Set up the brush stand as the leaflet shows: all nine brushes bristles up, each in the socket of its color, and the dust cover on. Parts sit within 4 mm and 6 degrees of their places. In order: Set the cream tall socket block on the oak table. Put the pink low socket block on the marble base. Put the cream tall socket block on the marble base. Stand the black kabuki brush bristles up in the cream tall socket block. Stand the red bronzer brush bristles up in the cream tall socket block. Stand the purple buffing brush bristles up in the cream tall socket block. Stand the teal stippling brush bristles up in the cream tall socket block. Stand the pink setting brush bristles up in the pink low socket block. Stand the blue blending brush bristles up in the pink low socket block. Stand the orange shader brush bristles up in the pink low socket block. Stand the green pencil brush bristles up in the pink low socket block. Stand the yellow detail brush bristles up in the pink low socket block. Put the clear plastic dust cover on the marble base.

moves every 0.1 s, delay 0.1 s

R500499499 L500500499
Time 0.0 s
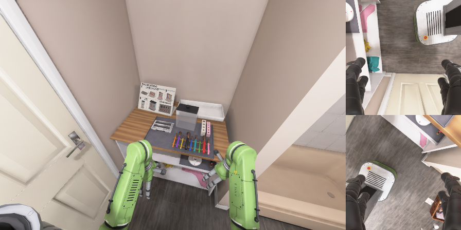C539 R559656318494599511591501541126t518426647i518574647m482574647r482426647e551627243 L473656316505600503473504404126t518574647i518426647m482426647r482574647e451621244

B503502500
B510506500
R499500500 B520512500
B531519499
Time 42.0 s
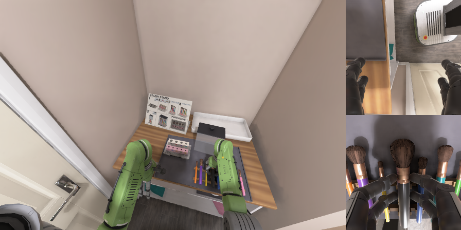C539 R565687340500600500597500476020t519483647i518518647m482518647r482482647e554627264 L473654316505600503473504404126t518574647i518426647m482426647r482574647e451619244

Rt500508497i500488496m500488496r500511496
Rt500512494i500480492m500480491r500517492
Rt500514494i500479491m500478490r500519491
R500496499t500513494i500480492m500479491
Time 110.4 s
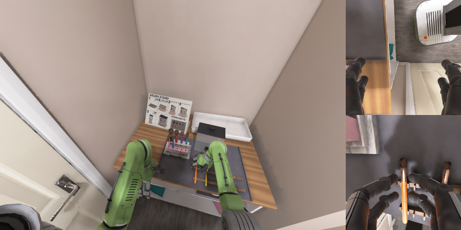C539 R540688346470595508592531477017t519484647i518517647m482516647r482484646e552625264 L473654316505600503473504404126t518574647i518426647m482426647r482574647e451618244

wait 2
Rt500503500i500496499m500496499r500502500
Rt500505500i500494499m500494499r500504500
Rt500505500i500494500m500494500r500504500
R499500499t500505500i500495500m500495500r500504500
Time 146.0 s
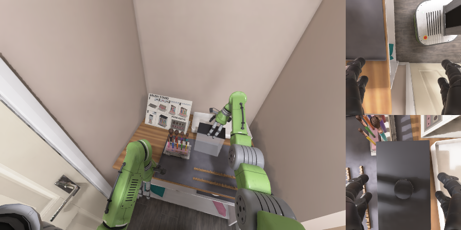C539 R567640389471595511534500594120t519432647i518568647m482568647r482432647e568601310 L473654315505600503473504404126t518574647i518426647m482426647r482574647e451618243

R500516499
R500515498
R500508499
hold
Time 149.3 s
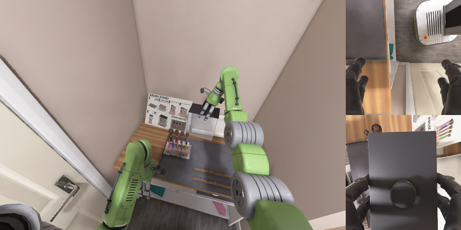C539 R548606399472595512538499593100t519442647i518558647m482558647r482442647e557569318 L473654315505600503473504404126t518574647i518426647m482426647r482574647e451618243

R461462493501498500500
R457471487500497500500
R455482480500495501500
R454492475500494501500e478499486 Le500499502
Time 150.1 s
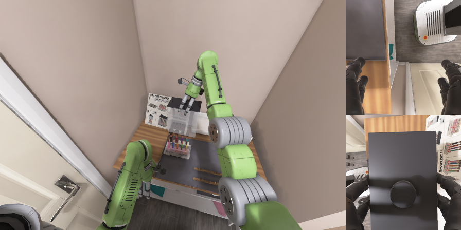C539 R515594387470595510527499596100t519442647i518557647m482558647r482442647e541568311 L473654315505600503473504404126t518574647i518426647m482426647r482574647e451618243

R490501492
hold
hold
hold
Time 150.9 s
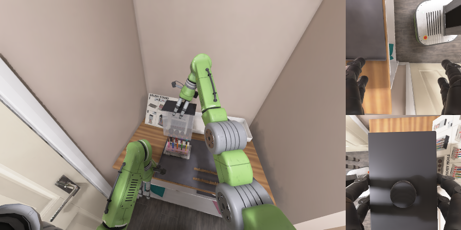C539 R511595384470595509526500597100t519442647i518558647m482558647r482442647e540569310 L473654315505600503473504404126t518574647i518426647m482426647r482574647e451618243

hold
hold
R501504498
R501510498
R501519498
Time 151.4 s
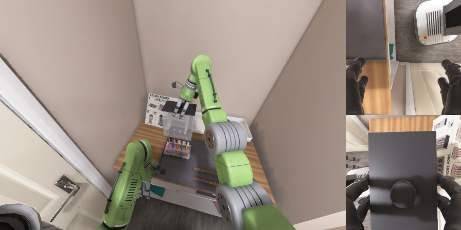C539 R511597384470595509526500597100t519442647i518558647m482558647r482442647e540571309 L473654315505600503473504404126t518574647i518426647m482426647r482574647e451618243

R500526498
R500535498
R500540499
R501543499
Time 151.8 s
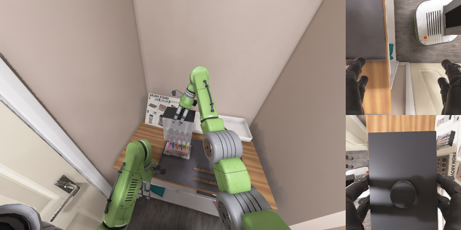C539 R511611384470595508526500597100t519442647i518558647m482558647r482442647e540582308 L473654315505600503473504404126t518574647i518426647m482426647r482574647e451618243

R501544498
R501543498
R500541498
R499531500499500500500
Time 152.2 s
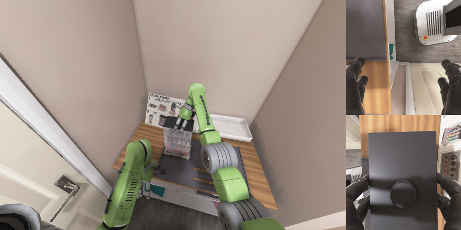C539 R511630384470595508526500597100t519442647i518558647m482558647r482442647e540595306 L473654315505600503473504404126t518574647i518426647m482426647r482574647e451618243

R499521503498500500500
R498512506498500499500
R498509507497500499500
R498506504
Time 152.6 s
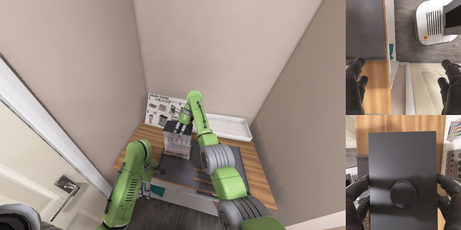C539 R510638387471595504525504597100t519442647i518558647m482558647r482442647e539595309 L473654315505600503473504404126t518574647i518426647m482426647r482574647e451618243

R500505500
R502503495
R503500493
R503499494
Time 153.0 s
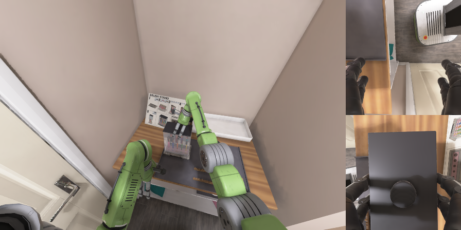C539 R510640386471596504526504597100t519442647i518558647m482558647r482442647e540597309 L473654315505600503473504404126t518574647i518426647m482426647r482574647e451618242

R502502495501500500500
R501503496502500500500
R501505495503500501500
R501503495503500501500
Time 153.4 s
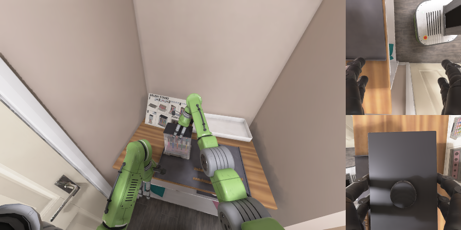C539 R511642385470595507526501597100t519442647i518558647m482558647r482442647e540600306 L473654315505600503473504404126t518574647i518426647m482426647r482574647e451618243

R501503495502500501500
hold
hold
R501499498
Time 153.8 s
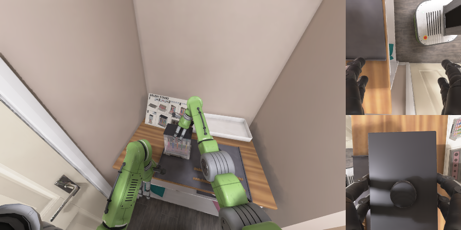C539 R511643384469595508526500597100t519442647i518558647m482558647r482442647e541603305 L473654315505600503473504404126t518574647i518426647m482426647r482574647e451618243

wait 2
R501500498t500513501i500478501m500478501r500521501
Rt500504501i500493501m500493501r500507501
Rt500499500i500501500m500501500r500499500
Rt500499500i500501500m500501500r500499500
Rt500498500i500501500m500501500r500498500
Rt500498500i500501500m500501500r500498500
Rt500494500i500505500m500505500r500494500
R500499499t500492500i500510500m500510500r500491500
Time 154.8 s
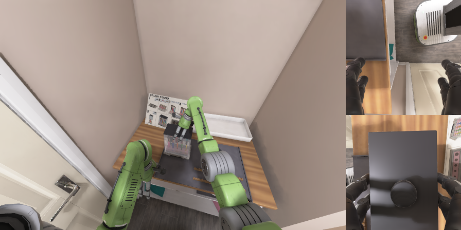C539 R511643384469595508526500597106t519439647i518561647m482561646r482440647e541603305 L473654315505600503473504404126t518574647i518426647m482426647r482574647e451618243

Ri500508500m500508500
Ri500504500m500504500
hold
hold
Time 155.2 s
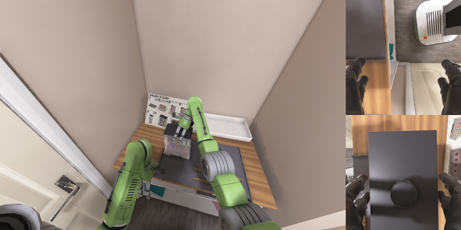C539 R511643384469595508526500597122t519431647i518569647m482569646r482431647e541603305 L473654315505600503473504404126t518574647i518426647m482426647r482574647e451618243

R500498499
R500492499
R501485498
R501478495502500499500
R502476489503501498500
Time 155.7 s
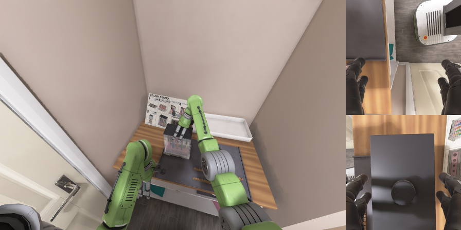C539 R511639384469595509526500597122t519431647i518569647m482569646r482431647e541601305 L473654315505600503473504404126t518574647i518426647m482426647r482574647e451618243

R505475476507502496500
R508476462511504493500e499521463 Le500499501
R510476454513505492500e499524454
R512476452512505492500e500519454
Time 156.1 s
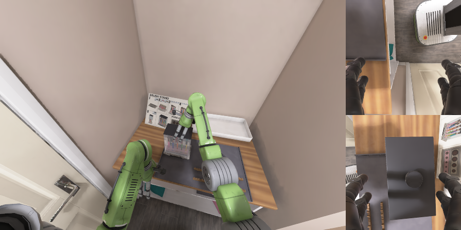C539 R513629373477595522529485594122t519431647i518569647m482569646r482431647e540608290 L473655315505600503473504404126t518574647i518426647m482426647r482574647e451618242

R512478454511504492500e501512457
R512480459509504493500e502507460 Le501503502
R509484469506503495500
R506490479
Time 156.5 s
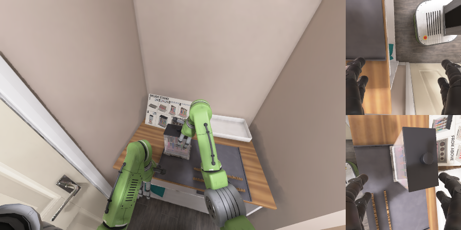C539 R518621357488591539533467589122t519431647i518569647m482569646r482431647e541612274 L473655316505600503473504404126t518574647i518426647m482426647r482574647e451619244

R503495489
hold
hold
hold
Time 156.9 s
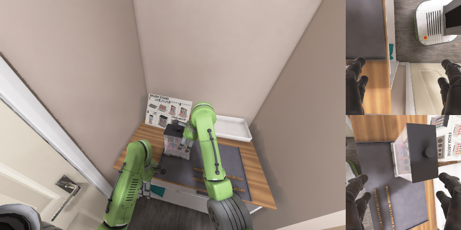C539 R519619353489591539533466588122t519431647i518569647m482569646r482431647e541612272 L473655316505600503473504404126t518574647i518426647m482426647r482574647e451619244

hold
hold
hold
hold
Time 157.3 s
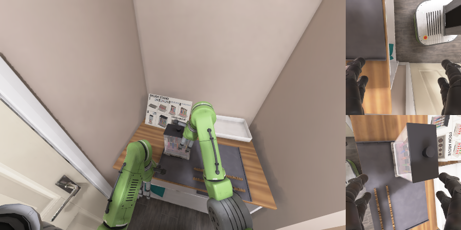C539 R519619353489591539533466588122t519431647i518569647m482569646r482431647e541611272 L473655316505600503473504404126t518574647i518426647m482426647r482574647e451619244

hold
hold
hold
hold
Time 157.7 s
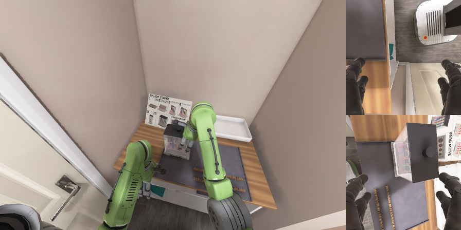C539 R519619353489592539533466588122t519431647i518569647m482569646r482431647e541611272 L473655316505600503473504404126t518574647i518426647m482426647r482574647e451619244

done
